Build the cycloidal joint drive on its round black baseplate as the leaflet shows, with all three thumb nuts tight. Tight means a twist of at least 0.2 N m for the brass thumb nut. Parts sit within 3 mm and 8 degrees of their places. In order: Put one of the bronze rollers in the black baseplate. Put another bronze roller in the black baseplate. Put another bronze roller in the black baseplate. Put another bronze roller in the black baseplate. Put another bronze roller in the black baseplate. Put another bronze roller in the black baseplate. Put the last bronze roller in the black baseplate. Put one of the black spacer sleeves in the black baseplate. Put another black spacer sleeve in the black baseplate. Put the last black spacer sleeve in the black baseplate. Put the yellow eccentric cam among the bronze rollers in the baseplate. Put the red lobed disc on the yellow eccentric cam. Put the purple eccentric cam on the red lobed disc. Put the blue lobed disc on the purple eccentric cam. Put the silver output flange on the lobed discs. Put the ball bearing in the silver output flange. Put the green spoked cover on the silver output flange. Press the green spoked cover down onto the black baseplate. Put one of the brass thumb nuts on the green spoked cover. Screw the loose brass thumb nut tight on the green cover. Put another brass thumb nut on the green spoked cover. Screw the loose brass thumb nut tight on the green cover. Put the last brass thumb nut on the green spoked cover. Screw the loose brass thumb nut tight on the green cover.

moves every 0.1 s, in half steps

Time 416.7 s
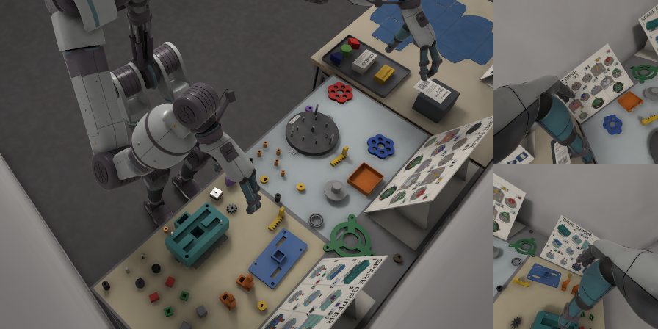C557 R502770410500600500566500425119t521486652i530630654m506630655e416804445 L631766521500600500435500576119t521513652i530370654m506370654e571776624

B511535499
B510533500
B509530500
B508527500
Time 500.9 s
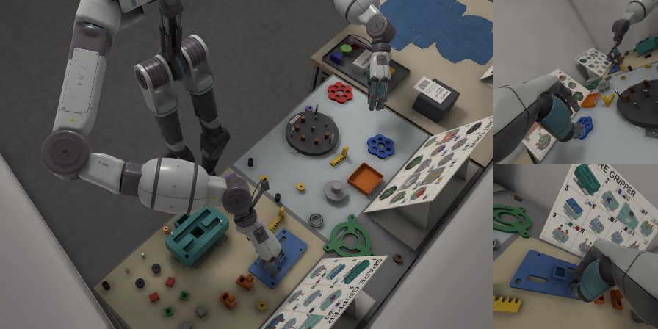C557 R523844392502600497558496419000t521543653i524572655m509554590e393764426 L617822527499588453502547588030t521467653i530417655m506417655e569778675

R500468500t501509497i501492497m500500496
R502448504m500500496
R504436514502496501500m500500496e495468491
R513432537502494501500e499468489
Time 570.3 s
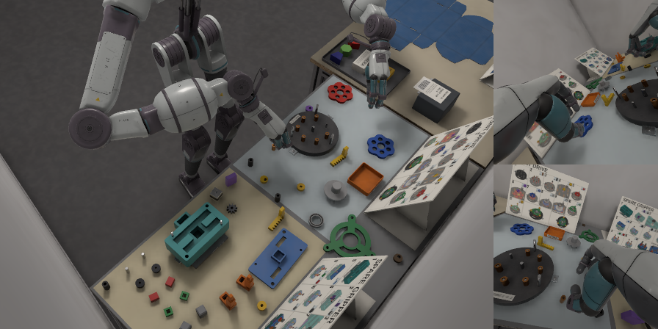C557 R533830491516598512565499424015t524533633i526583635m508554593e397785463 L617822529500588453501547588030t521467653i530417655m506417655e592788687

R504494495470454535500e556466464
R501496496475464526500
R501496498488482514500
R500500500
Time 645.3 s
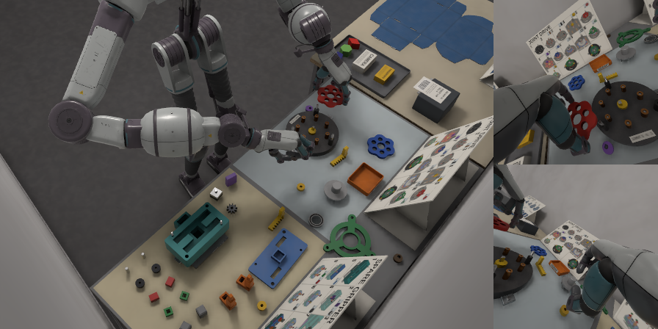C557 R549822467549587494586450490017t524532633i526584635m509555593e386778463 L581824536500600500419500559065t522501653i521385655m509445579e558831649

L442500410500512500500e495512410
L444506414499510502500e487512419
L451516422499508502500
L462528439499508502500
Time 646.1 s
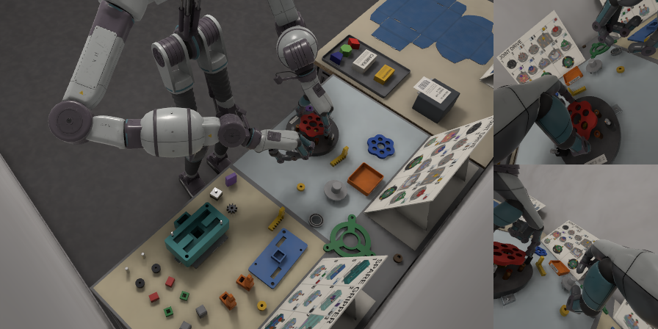C557 R549822467550587494586450490017t524532633i526584635m509555593e386778463 L567833512500600500426500567065t522501653i521385655m509445579e553834631

hold
hold
L503500503
L505502504500502500500
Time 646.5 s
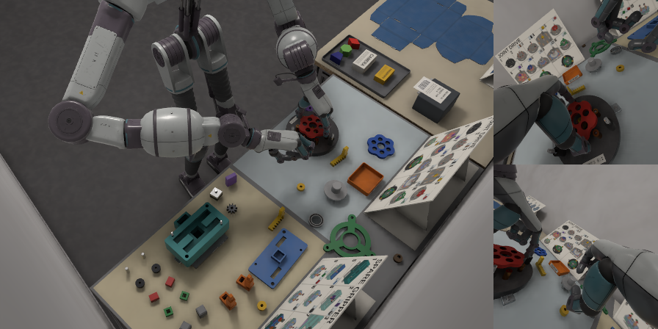C557 R549822466550587494586450490017t524532633i526584635m509555593e386778463 L567834512500600500426500567065t522501653i521385655m509445579e553834632

L505506504
L502510501
L500512500
L500510500
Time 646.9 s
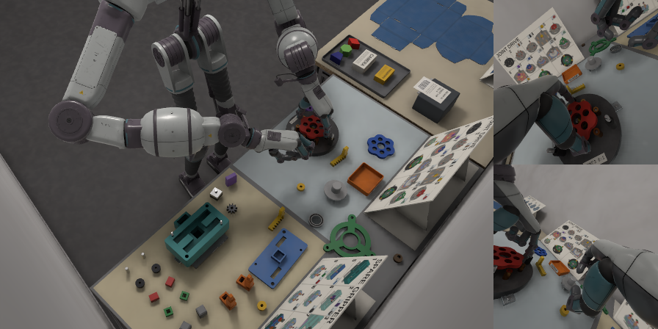C557 R549822467550587494586450490017t524532633i526584635m509555593e386778463 L567836513500600500427500568065t522501653i521385655m509445579e553834633

L500506500
hold
hold
hold
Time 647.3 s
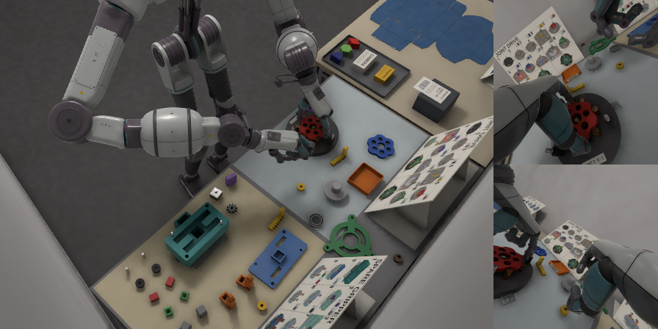C557 R549822467550587494586450490017t524532633i526584635m509555593e386778463 L567837513500600500427500568065t522501653i521385655m509445579e553835634

L500508500
L500516500
L500522500
L500522500
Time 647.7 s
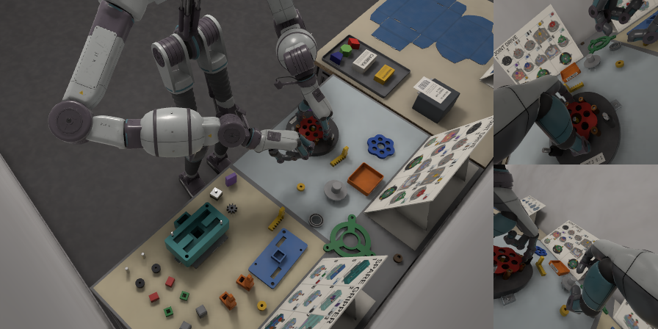C557 R549822467550587494586450490017t524532633i526584635m509555593e386778463 L567839513500600500427500568065t522501653i521385655m509445579e552835635

L500520500
L500512500
L501504498
hold
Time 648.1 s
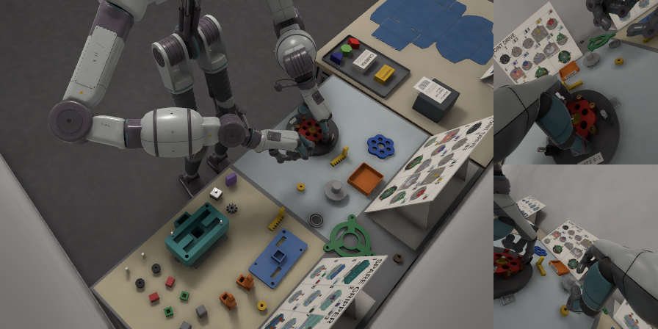C557 R549822467550587494586450490017t524532633i526584635m509555593e386778463 L567842513500600500427500568065t522501653i521385655m509445579e551835636

hold
Le512494502
Le542482506
Le569468508
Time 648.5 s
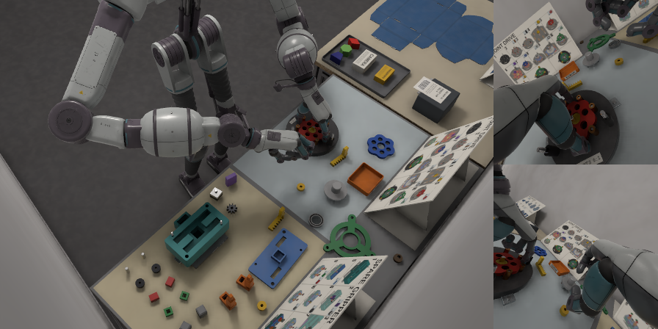C557 R549822467550587494586450490017t524532633i526584635m509555593e386778463 L567842512501600500427501568065t522501653i521385655m509445579e555833637

Le582460508
Le583456507
L500500500e580454504
Le577452502
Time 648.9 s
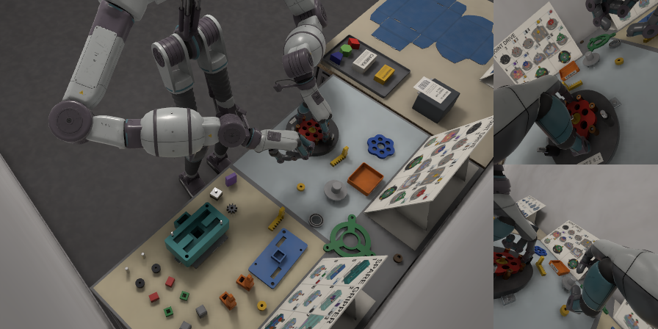C557 R549822467550587494586450490017t524532633i526584635m509555593e386778463 L567842513501600500427501568065t522501653i521385655m509445579e571825638

Le574450499
Le571448497
Le566446496
Le563444493
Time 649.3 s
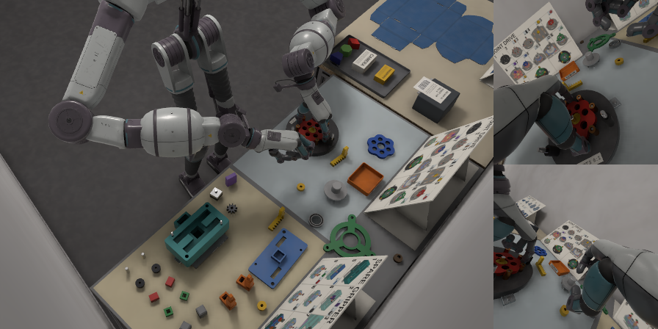C557 R549822467550587494586450490017t524532633i526584635m509555593e386778463 L567842513501600500427501568065t522501653i521385655m509445579e586814637

Le560444490
Le557444488
Le554444485
Le550442484
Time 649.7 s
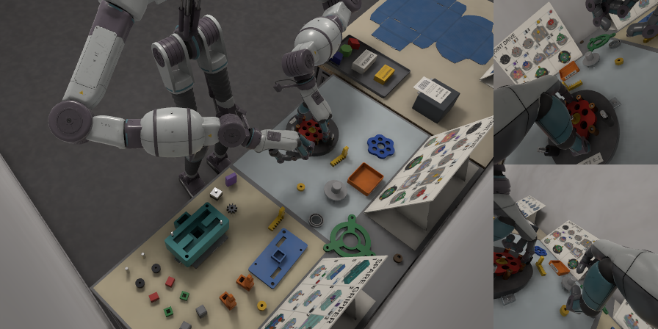C557 R549822467550587494586450490017t524532633i526584635m509555593e386778463 L567842513501600500426501568065t522501653i521385655m509445579e598803634

L500500500e548442483
Le544442482
Le541442479
Lt499491501m500499500e539442478
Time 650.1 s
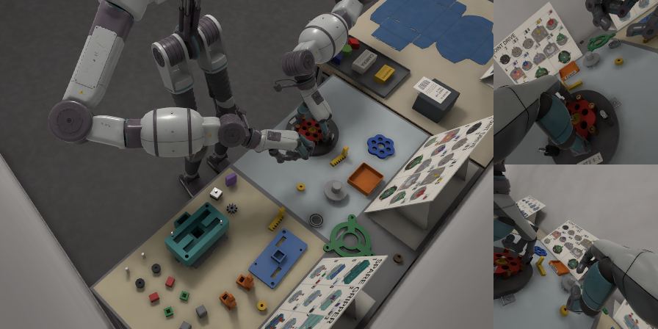C557 R549822467550587494586450490017t524532633i526584635m509555593e386778463 L567842513500600500426501568065t522501653i521385655m509445579e607791630

Le531452482
hold
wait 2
Lt500492501i501508501
L500502500t500496500i500504500
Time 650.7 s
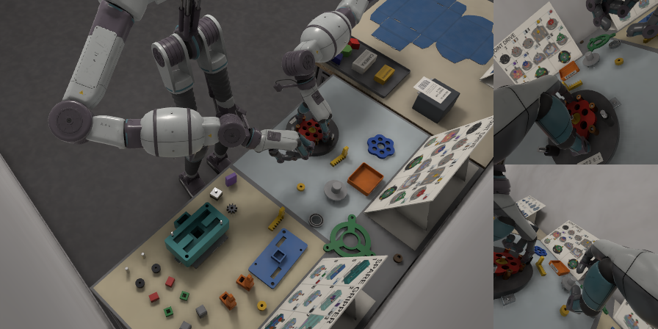C557 R549822467550587494586450490017t524532633i526584635m509555593e386778463 L567842513500600500426500568066t521501653i522385655m509444579e611785628

Lt500501500i500499500
hold
Lt500501500i500499500
Lt500501500
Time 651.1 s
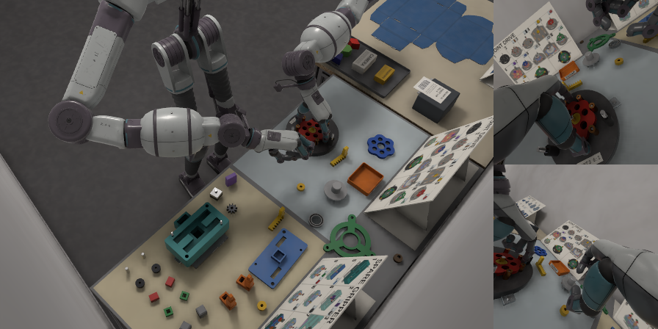C557 R549822467550587494586450490017t524532633i526584635m509555593e386778463 L567842513500600500426500568068t521502653i521383655m509444579e611785628

Lt500502500i500498500
L500500500t500504500i500496500
Lt500503500
Li500499500
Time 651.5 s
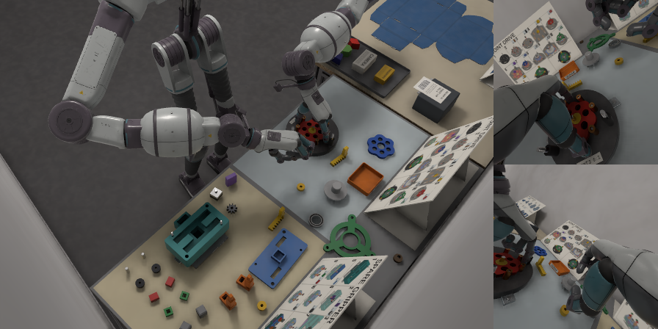C557 R549822467550587494586450490017t524532633i526584635m509555593e386778463 L567842513500600500427500568074t521506653i521380655m509444579e611785628

hold
L500492500t500499500
L500482500i500499500
L500468500
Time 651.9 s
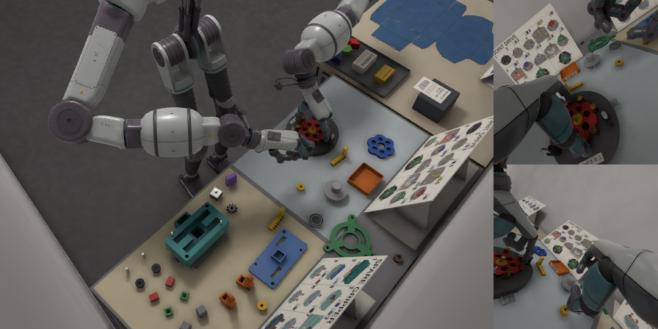C557 R549822467550587494586450490017t524532633i526584635m509555593e386778463 L567840513500600500426500568073t521505653i521380655m509444579e611784628

L500458500e511480491
L500448500e513476487
L501444498m500501504e512476489
L500446500m500502508e509480489
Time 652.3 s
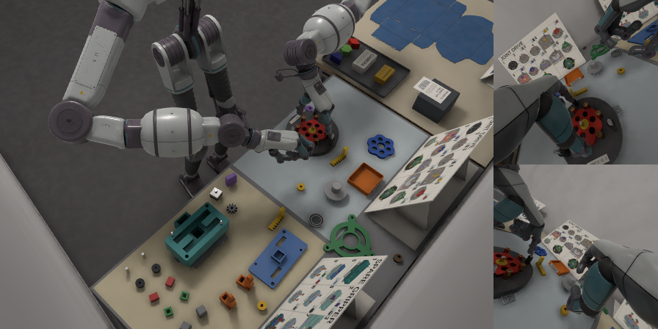C557 R549822467550587494586450490017t524532633i526584635m509555593e386778463 L567830513500600499426501568073t521505653i521380655m509444580e614780626

L500452500m500502509e509482489
L500470500m500500509
hold
Lm500499504
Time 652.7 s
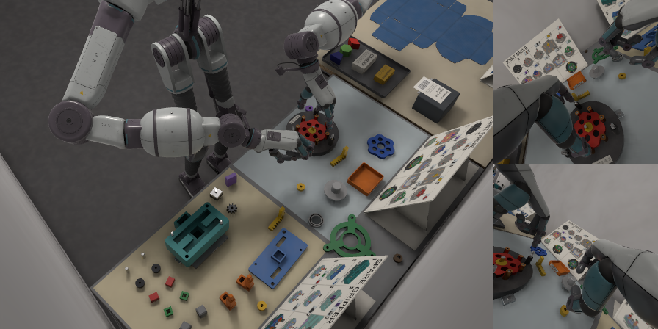C557 R549822467550587494586450490017t524532633i526584635m509555593e386778463 L567823513500600500427500568072t521505653i521380655m509446591e615777625

Lm500500502
Lt500499500
L499500507500494500500t500496500i500504500
L499500517500488500500t500492500i500507500
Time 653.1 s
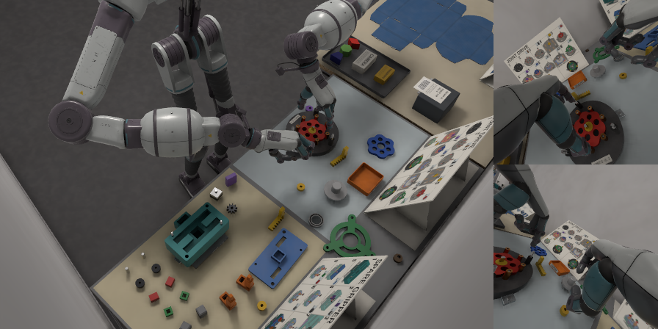C557 R549822467550587494586450490017t524532633i526584635m509555593e386778463 L567823513500600500425500567070t522503653i521381655m509446593e615778625

L499500526500482500500t500490500i500510500
L501500530501478498500t500490500i500510500
L500500534501474498500t500491499i500510497
L499500538501468498500t500490494i500510492
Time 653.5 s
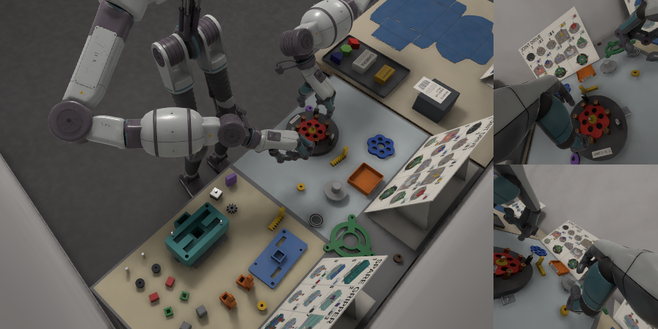C557 R549822467550587494586450490017t524532633i526584635m509555593e386778463 L567823520500600499415501552048t522489653i522396653m509446593e614780626

L500502544501464498500t502489486i502510486e489518501
L500500547501464498500t502490483i503509484e489518501
L500502544501466498500t502494487i503509489e494508498
L497504534501472498500t500494493i501504495e514476483
